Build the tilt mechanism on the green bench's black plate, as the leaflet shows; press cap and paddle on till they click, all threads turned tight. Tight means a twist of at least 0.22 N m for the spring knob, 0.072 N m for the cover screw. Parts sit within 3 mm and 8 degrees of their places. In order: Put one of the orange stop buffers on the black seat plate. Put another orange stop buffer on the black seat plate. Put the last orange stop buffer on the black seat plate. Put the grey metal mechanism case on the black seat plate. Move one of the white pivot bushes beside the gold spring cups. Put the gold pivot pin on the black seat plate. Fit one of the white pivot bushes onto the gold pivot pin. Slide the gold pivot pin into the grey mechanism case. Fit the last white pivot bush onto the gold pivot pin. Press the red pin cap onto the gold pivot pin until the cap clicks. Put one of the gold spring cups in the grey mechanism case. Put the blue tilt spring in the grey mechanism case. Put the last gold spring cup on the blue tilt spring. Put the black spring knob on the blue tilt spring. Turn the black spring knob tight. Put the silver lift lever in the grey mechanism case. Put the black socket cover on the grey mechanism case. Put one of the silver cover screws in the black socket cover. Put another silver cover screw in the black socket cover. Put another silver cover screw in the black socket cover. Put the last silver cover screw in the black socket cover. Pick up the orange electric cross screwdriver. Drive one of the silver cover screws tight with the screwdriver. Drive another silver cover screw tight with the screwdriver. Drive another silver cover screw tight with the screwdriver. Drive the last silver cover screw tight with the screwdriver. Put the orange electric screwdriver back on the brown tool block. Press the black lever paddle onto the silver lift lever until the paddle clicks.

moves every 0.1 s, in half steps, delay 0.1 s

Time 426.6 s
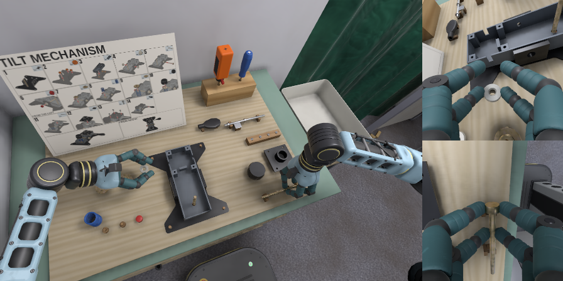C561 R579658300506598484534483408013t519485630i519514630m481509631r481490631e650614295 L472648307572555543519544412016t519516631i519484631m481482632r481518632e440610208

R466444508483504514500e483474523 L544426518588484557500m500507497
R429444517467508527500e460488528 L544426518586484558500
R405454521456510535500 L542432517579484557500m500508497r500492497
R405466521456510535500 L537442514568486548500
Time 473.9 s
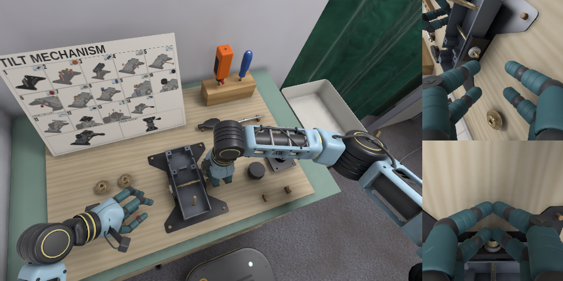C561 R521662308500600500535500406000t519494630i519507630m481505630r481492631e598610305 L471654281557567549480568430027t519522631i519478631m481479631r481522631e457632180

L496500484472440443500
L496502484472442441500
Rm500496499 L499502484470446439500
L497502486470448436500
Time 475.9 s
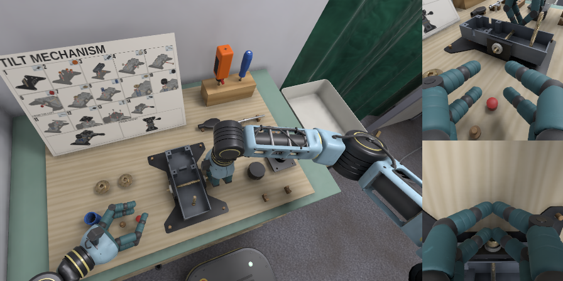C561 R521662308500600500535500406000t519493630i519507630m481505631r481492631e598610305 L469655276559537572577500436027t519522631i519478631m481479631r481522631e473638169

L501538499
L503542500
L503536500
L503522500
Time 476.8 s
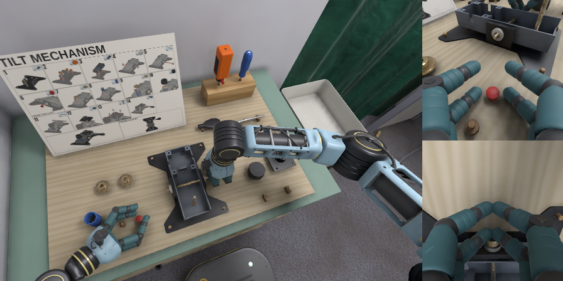C561 R521662308500600500535500406000t519494631i519507630m481505631r481492631e598610305 L469663276560537571577500436025t519521631i519479631m481479631r481521631e475640170

Lt500495500m500505500r500496500
Lt500496500i500504500m500504500r500496500
Lt500499500i500501500m500501500r500498500
Lt500496498i500506498m500506498r500495498
L501490499t500495498i500508497m500508497r500493497
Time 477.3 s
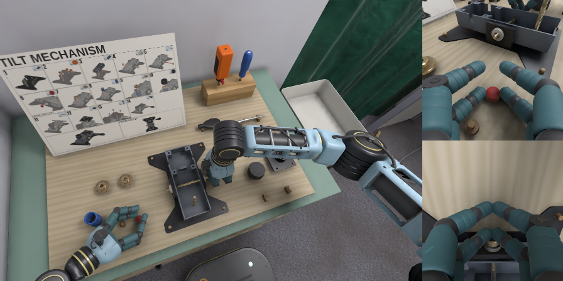C561 R521662308500600500535500406000t519494631i519507630m481505631r481492631e598610305 L469663276560537571577500436015t519515631i519484631m481484631r481517631e475640170

L503470497m500508497
L503460497t500497499r500493498
L503468497
Li500501500
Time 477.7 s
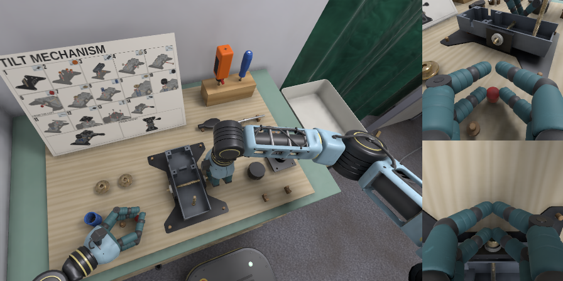C561 R521662308500600500535500406000t519494631i519507630m481505631r481492631e598610305 L469659276559537571577500436002t519510629i519491628m481486630r481516630e474639170

hold
hold
hold
hold
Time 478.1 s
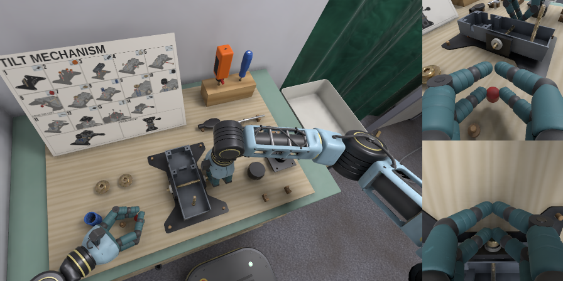C561 R521662308500600500535500406000t519494631i519507630m481505631r481492631e598610305 L469658276560537571577500436001t519510629i519492628m481486630r481516630e474639170

hold
hold
hold
Rt500503499 L501474501503504508500
L503456503510508518500
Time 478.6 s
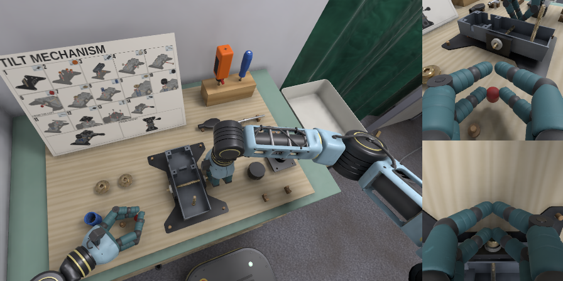C561 R521662308500600500535500406000t519494630i519507630m481505631r481492631e598610305 L469657276560538571576501435001t519510629i519492628m481486630r481516630e473639170

L503460506520518540500
Rt500502499 L506480508531528557500
L504496510537538568500
L506502511538542572500
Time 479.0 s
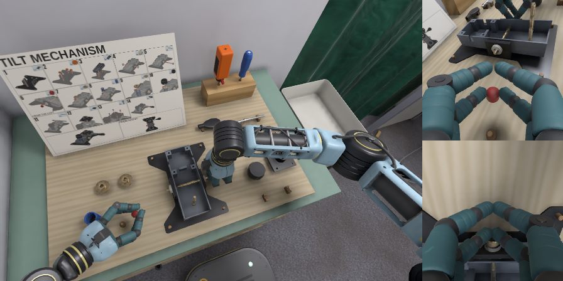C561 R521662308500600500535500406000t519494630i519507630m481505631r481492631e598610305 L469652277558544569561533428001t519510629i519492628m481486630r481516630e470638171

L506504511537544571500
L506504511537546571500
L504504513537548571500
L506504511535550569500
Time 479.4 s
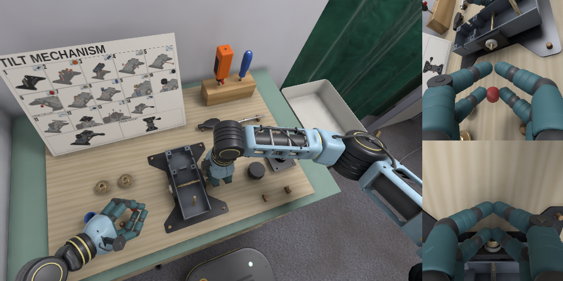C561 R521662308500600500535500406000t519494630i519507630m481505631r481492631e598610305 L470654279555554564518567428001t519510629i519492628m481486630r481516630e466636174

Rm500497498 L506504511534552568500
L506504511534554565500
L503504511534556565500
L503504511532558564500
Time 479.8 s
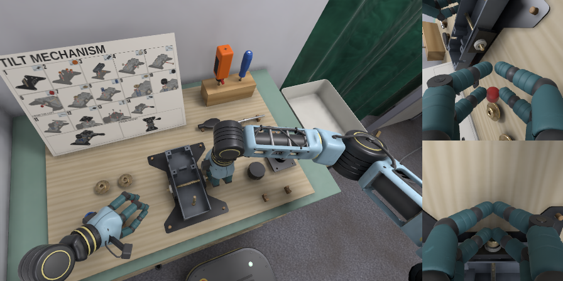C561 R521662308500600500535500406000t519494630i519507630m481505630r481492631e598610305 L470655282551563559466577446001t519510629i519492628m481486630r481516630e462634177

L506504511531560562500
L506504511530560561500
L506502511530562561500
L506502511528564559500
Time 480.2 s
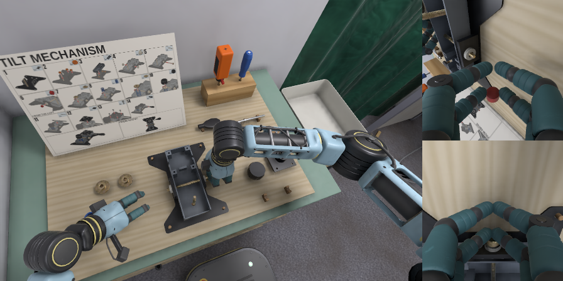C561 R521662308500600500535500406000t519494630i519507630m481505630r481492631e598610305 L470656284546571553425563480001t519510629i519492628m481486630r481516630e456631180

L506504511527568558500
L504504510525568557500
L503504511524570552500
L506504511523572551500
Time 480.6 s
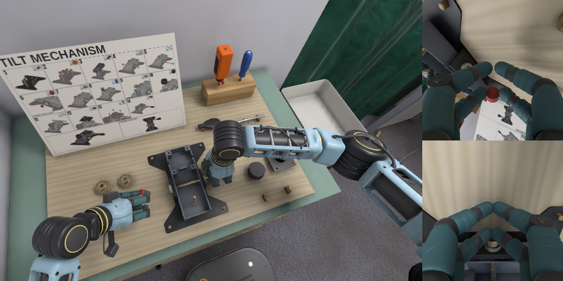C561 R521662308500600500535500406000t519494630i519507630m481505630r481492631e598610305 L471657286541578546409534524001t519510629i519492628m481486630r481516630e451627185

L506504511523574551500
L506504511521574550500
L506504511520576548500
L506504511518576547500
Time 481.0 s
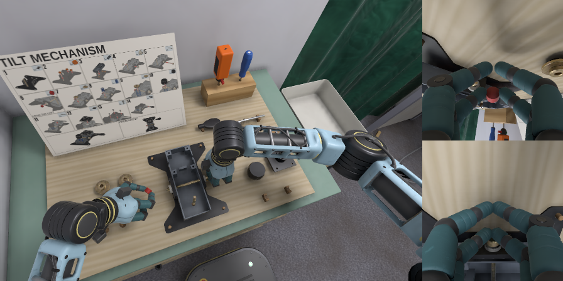C561 R521662308500600500535500406000t519494630i519507630m481505630r481492631e598610305 L471658288536585539424502565001t519510629i519492628m481486630r481515630e447624191

L510508513517578545500
L516512516516574541500
L531520517510554527500
Rt500501499 L540526517506530514500
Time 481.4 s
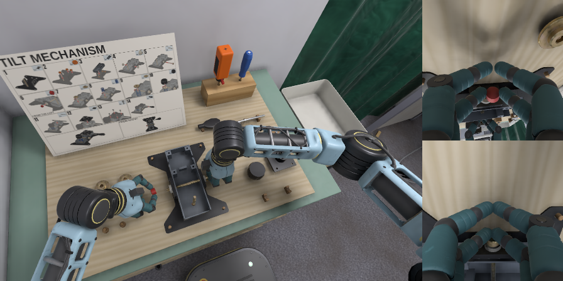C561 R521662308500600500535500406000t519494630i519507630m481505630r481492631e598610305 L473661291530590532461481590001t519510629i519492628m481486630r481515630e446624198

L534520511
Rm500496499
hold
hold
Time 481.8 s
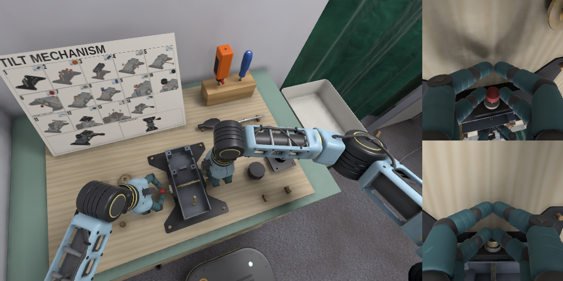C561 R521662308500600500535500406000t519493630i519507630m481505631r481492631e598610305 L477664292530590532466479592001t519510629i519492628m481486630r481515630e448626200

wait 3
Rt500502499
L501500499
hold
hold
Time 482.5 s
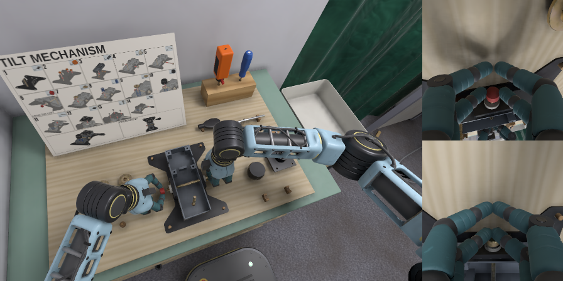C561 R521662308500600500535500406000t519494630i519507630m481505631r481492631e598610305 L477664292530590532466479592001t519510629i519492628m481486630r481515630e448626200

Rt500502500 L501498499
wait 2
L507498499
L511500500
L516500501499500501500
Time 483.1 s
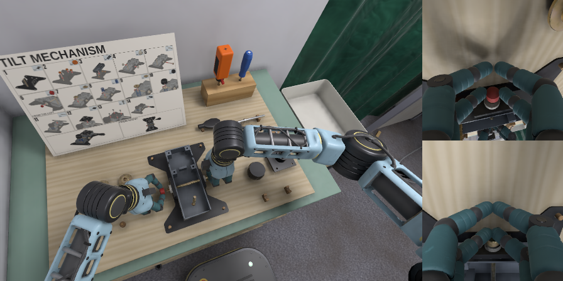C561 R521662308500600500535500406000t519494631i519507630m481505631r481492631e598610305 L478664292530590532466479592001t519510629i519492628m481486630r481515630e448626200

L517500503
L517498503
L517498503
L513498501
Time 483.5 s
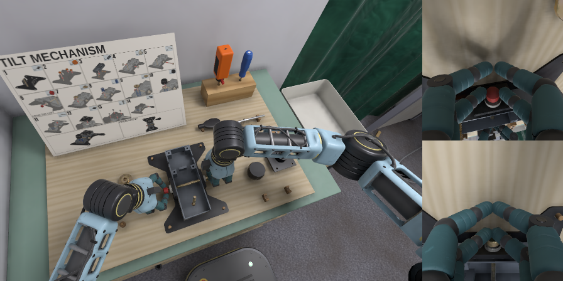C561 R521662308500600500535500406000t519494631i519507630m481505631r481492631e598610305 L480664293529590531466480592001t519510629i519492628m481486630r481515630e449627202

Ri500496499
hold
hold
L501496501t500501500i500499500m500506498r500495498
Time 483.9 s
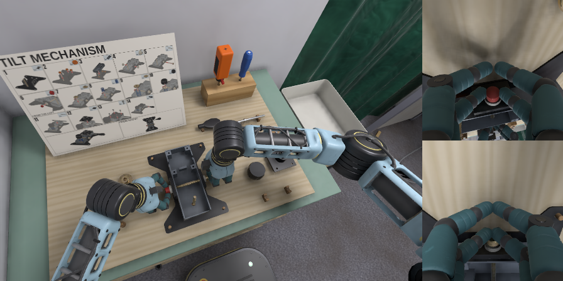C561 R521662308500600500535500406000t519494631i519507631m481505631r481492631e598610305 L481664293529590531466480592001t519510629i519492628m481486630r481515630e449627202

R503498500 Lt500505501i500494501m500501499r500499499e506508506
L501496501t500510502i500489502m500495500r500504500
Lt500510502i500488503m500494501r500505501
Lm500494501r500505501
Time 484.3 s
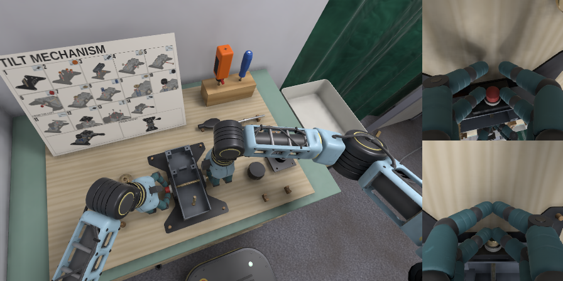C561 R521662308500600500535500406000t519494631i519507631m481505631r481492631e598610305 L481664293530590531466480592018t519518631i519484630m481482631r481518630e449628203

L500498500r500503501
L494498497i500498500m500498500
L486498494
L480498491
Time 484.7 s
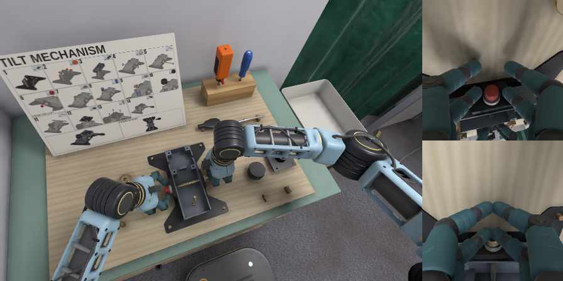C561 R521662308500600500535500406000t519494631i519507631m481505631r481492631e598610305 L480663293530590531466480592025t519521631i519479631m481479631r481521631e449628202

L479498490t500495500i500505500m500505500r500495500
L486498491
L493498493t500495500i500505500m500505500r500495500
Lt500495500i500505500m500505500r500495500
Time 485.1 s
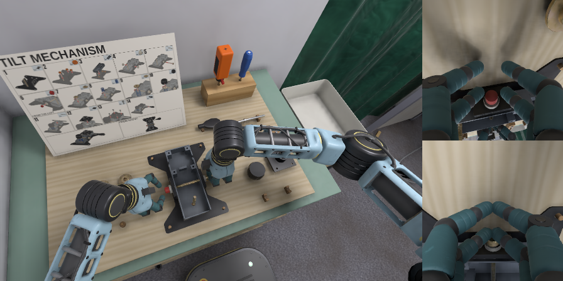C561 R521661308500600500535500406000t519494631i519507631m481505631r481492631e598610305 L477663292530590531466480592017t519516631i519483631m481483631r481517631e448626200

L501500499t500495500i500505500m500505500r500495500
L503500500t500495500i500505500m500505500r500495500
Lt500495500i500505500m500505500r500495500
Lt500495500i500505500m500505500r500495500
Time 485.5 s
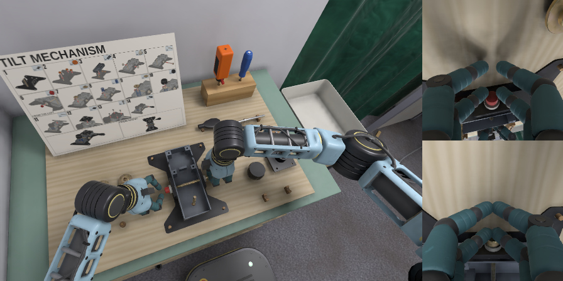C561 R521662308500600500535500406000t519494631i519507631m481505631r481492631e598610305 L477664292530590531466480592005t519510631i519489631m481488631r481511631e448626200

L504498499t500495500i500505500m500505500r500495500
Lt500495500i500505500m500505500r500495500
L506498500t500499499i500502499m500502499r500498499
Lt500492496i500513494m500512494r500488494
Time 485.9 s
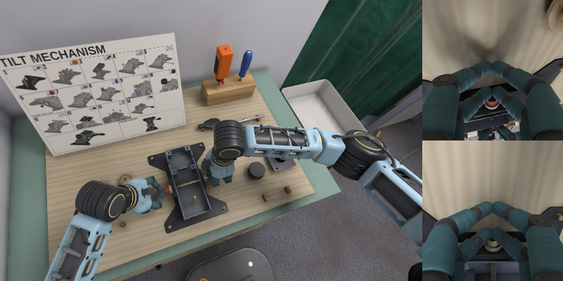C561 R521661308500600500535500406000t519494631i519507631m481505631r481492631e598610305 L477663292529590531466480592000t519506631i519492632m481493631r481507631e448626200

L506498500t500495498i500507497m500506497r500494497
L507498501t500496499m500505498
L508498500
R500500497i500497498 L510498501
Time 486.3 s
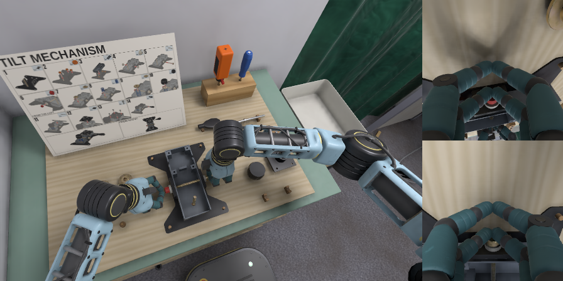C561 R521662308500600500535500406000t519494631i519507631m481505631r481492631e598610305 L478663292529590531466480592000t519505631i519493631m481494631r481506631e448626201

R496500496 L511500503i500505498
R492500494 L511500503t500497498
R489498494 L514500503
R487498493 L518498504m500505498
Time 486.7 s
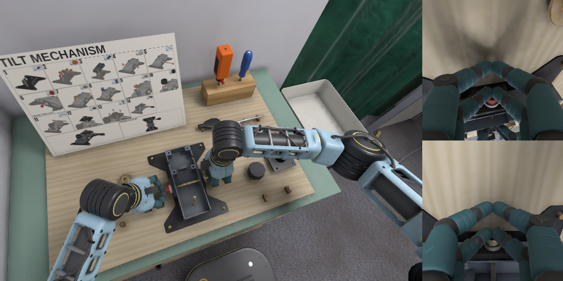C561 R521662308501600500534500406000t519494631i519507630m481505631r481492631e597610305 L478663293529591531466480592000t519506631i519493631m481493631r481506631e449627202

R486498491 L521498504t500497499
R486498491 L521498504
Li500504498
Rm500497498 Lt500497499
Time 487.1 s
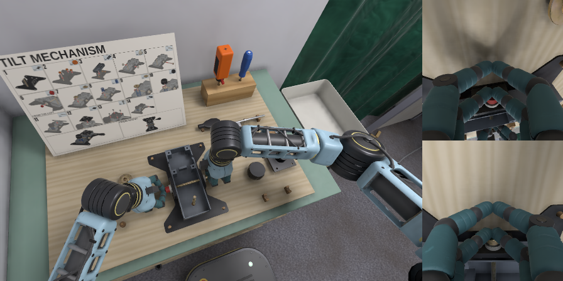C561 R521662308501600500534500406000t519494631i519507630m481505631r481492631e596609305 L479663293528591531466480592000t519506631i519493631m481493631r481506630e449627202

hold
hold
Lt500498499
R490498490 L517500503
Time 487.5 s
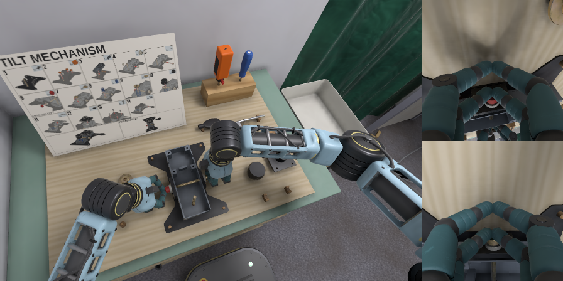C561 R520662308501600500534500406000t519494631i519507630m481505630r481492630e596609305 L479663293528591531466480592000t519506631i519493631m481493631r481506630e449627202

R497498494i500496499 L510500501
R504498496 L503500497
R508498497 L499498496
R510498499 L494498494t500499499i500502499m500503499r500497499
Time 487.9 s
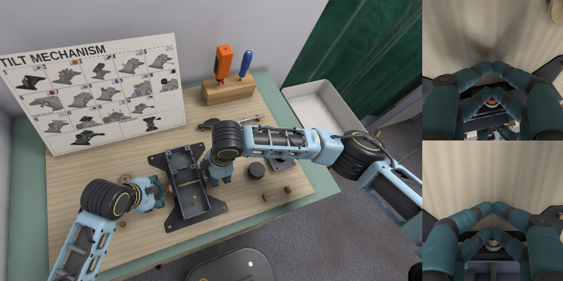C561 R521662308500600500535500406000t519494631i519507631m481505630r481492631e597610305 L478663293529590531466480592000t519506631i519493631m481493631r481506630e448627201

R508498500 L493498496t500506500i500495500m500496500r500504500
Lt500514500i500487500m500488500r500512500
L497500497t500515500i500485500m500486500r500514500
Li500489500
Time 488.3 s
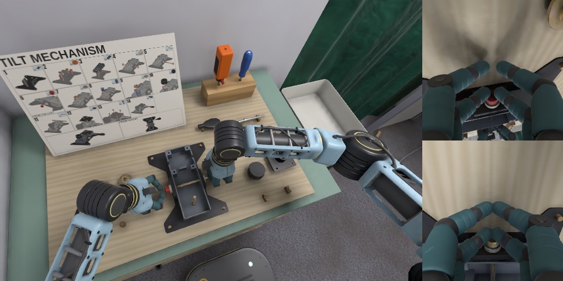C561 R522662308500600500535500406000t519494631i519507631m481505630r481492631e598610305 L477663292530590531466480592018t519517631i519483631m481485631r481515631e448626201

L501498499i500495500
L503498500t500501500m500498500
hold
L506498500
L510498501t500499500
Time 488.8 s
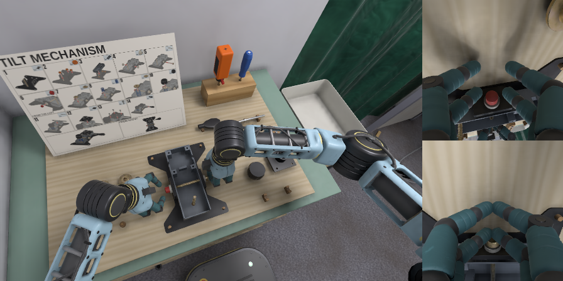C561 R522662308500600500535500406000t519494631i519507631m481505630r481492631e598610305 L477663292529590531466480592027t519522631i519479631m481479631r481521631e448626201

L516498504i500501500
L518500504
L518500504
L514498503
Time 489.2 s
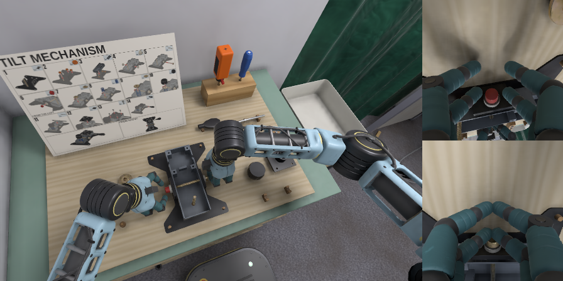C561 R522662308500600500535500406000t519494631i519507631m481505630r481492631e598610305 L479664293530590531466480592025t519521631i519479631m481479631r481521631e449627202

L510498501
hold
hold
hold
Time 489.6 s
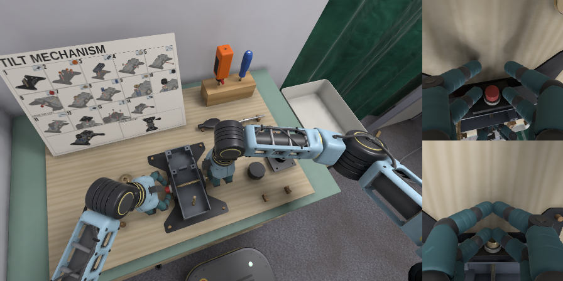C561 R522662308500600500535500406000t519494631i519507631m481505630r481492631e598610305 L481664293529590531466480592025t519521631i519479631m481479631r481521631e449628203

Lt500496500i500505500m500504500r500496500
hold
Lt500496500i500505500m500504500r500496500
Lt500496500i500503500m500504500r500496500
Lt500498500i500504499m500503499r500497499
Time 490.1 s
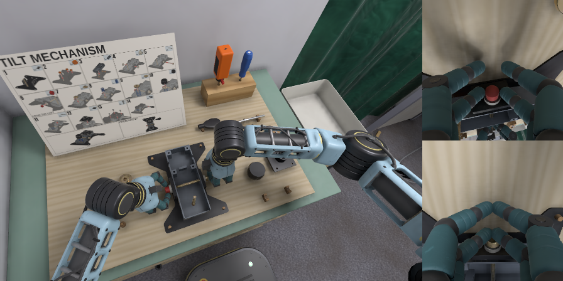C561 R522662308500600500535500406000t519494631i519507631m481505630r481492631e598610305 L481664293530590531466480592015t519516631i519485631m481483631r481517631e449628203

Lt500497499i500506498m500505498r500495498
Lt500497499i500506498m500506498r500494498
Lr500495499
Lm500505499
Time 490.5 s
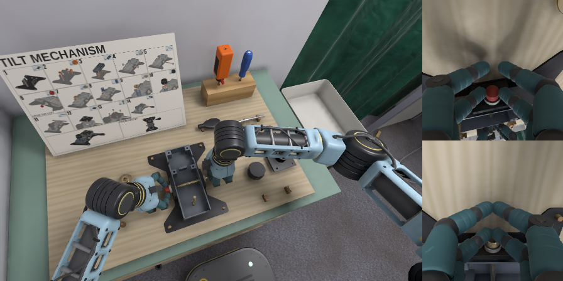C561 R522662308500600500535500406000t519494631i519507631m481505630r481492631e598610305 L481664293529590531466480592006t519513630i519490629m481485630r481515630e449628203

hold
Rt500502499
L501498499
Rm500496499 L499498499
L497498497
Ri500497498 L496498496
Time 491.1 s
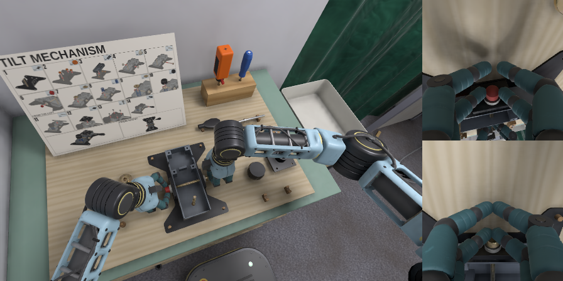C561 R522662308500600500535500406000t519494630i519507631m481505631r481492631e598610305 L480663293530590531466480592005t519512630i519491629m481485631r481515631e449627203

L494498497
L494498497
hold
L497500497
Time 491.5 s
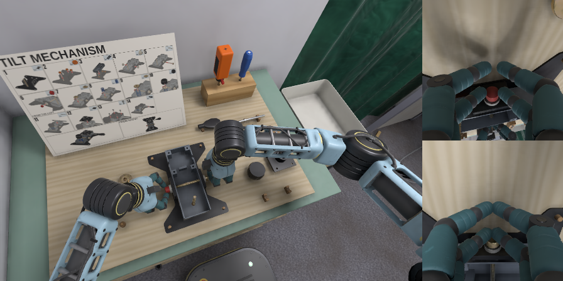C561 R522662308500600500535500406000t519494630i519507630m481505631r481492631e598610305 L479663293530590531466480592005t519512630i519491629m481485631r481514631e449627202

Lt500499500i500501500m500505498r500495498
Lr500496499
Lt500502501i500495502m500498501r500502501
Lm500497502r500503502
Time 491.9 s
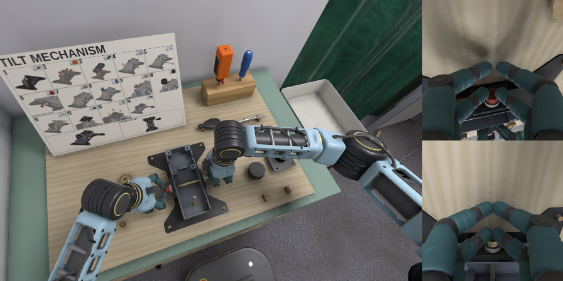C561 R522662308500600500535500406000t519494630i519507630m481505631r481492631e598610305 L479664293529590531466480592005t519512630i519491629m481488630r481511630e449627202

Lr500504502
R507486501 L492492494500498500500t500510501i500489501m500489501r500511501
R518462504 L470478487499496499500m500491500r500509500
R537440506 L459472487492480492500t500507500
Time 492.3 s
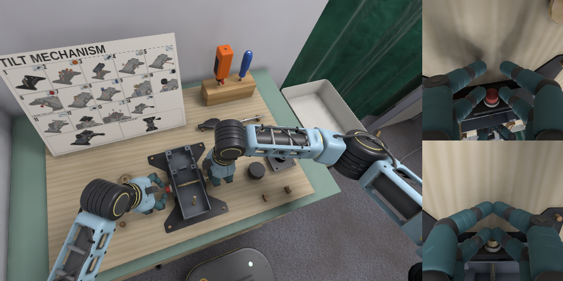C561 R523659309500600500535500406000t519494630i519507630m481505631r481492631e599609306 L477662292529590531465480592023t519520631i519481631m481480631r481520631e448626201

R559428503 L460476494479456479500
R575432499 L472484506469436469500
R576442497500500500500 L480488511460424463500
R561460499 L483490514456420465500
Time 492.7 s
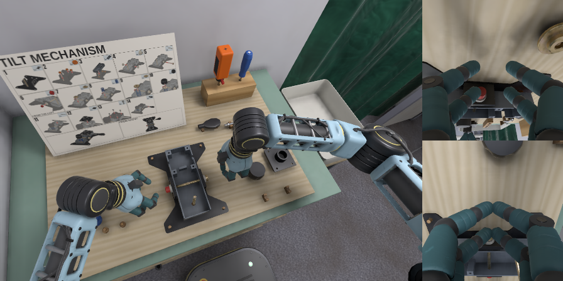C561 R534648309499600501535501406000t519494630i519507630m481505631r481492631e610605308 L471659292535590527435502576029t519523631i519478631m481477631r481522631e447625203

R534478497 L482490513453418465500
L482490513452418466500
L482490513451418467500
L483490514449418469500e514508542
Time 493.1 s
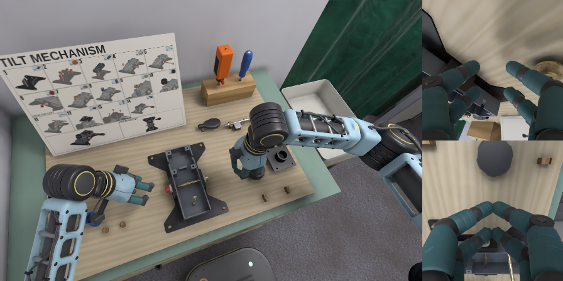C561 R538645309500600500535500406000t519494630i519507630m481505631r481492631e613605309 L467657295543588520411538524029t519523631i519478631m481477631r481523631e449627209

L483490514449420472500e513506544
L484490513446420474500
L484490513443422474500
L484490513442422476500e501484541
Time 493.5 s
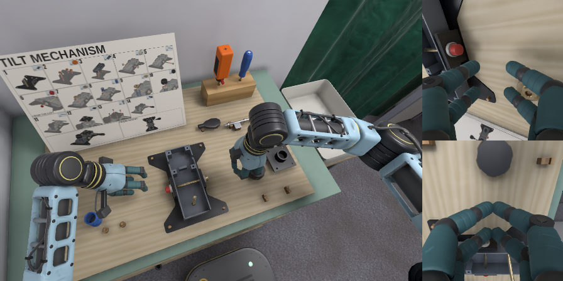C561 R538645309500600500535500406000t519494630i519507630m481505631r481492631e613605309 L464656297549586514418551473029t519523631i519478631m481477631r481523631e451627216

L483490514441422477500e497478537
L482490513439422479500e494474537
L482490513438424480500e493470535
L483490514436424482500e496470538
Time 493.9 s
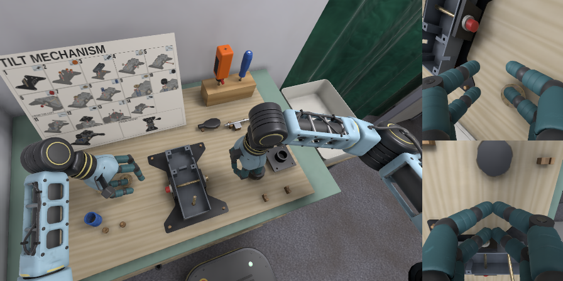C561 R538645309500600500535500406000t519494630i519507630m481505631r481492631e613605309 L461654300556583507450541424029t519523631i519478631m481477631r481523631e450623223

L483490514436426484500e496466538
L486492511439432487500e500470537
Rt500502499 L487492510446442489500
L492494506462458493500
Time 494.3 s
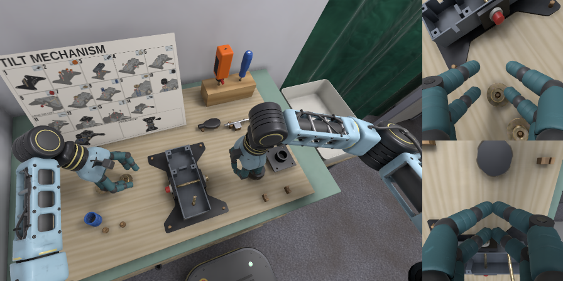C561 R538645309500600500535500406000t519494630i519507630m481505631r481492631e613605309 L458653302562579501490510401029t519523631i519478631m481477631r481523631e450618229

Rm500497498 L496496501479476496500
R504498499
hold
hold
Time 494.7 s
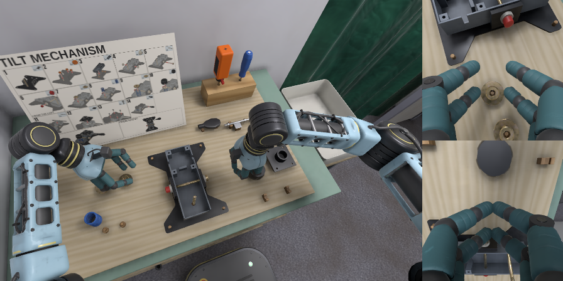C561 R538645309500600500535500406000t519494630i519507630m481505630r481492631e613605309 L457653302563577501501500400029t519523631i519478631m481477631r481523631e450617230

L503498500
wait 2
L500516497
L499534499500500503500
L499544499
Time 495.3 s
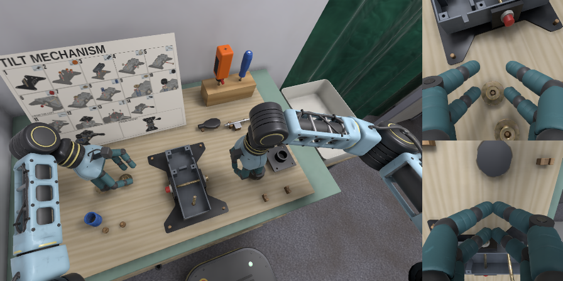C561 R538645309500600500535500406000t519494630i519507630m481505630r481492631e613605309 L457655302563578501501500400029t519523631i519478631m481477631r481523631e450618231

L500540500
L500526497
hold
L503502497500500500500
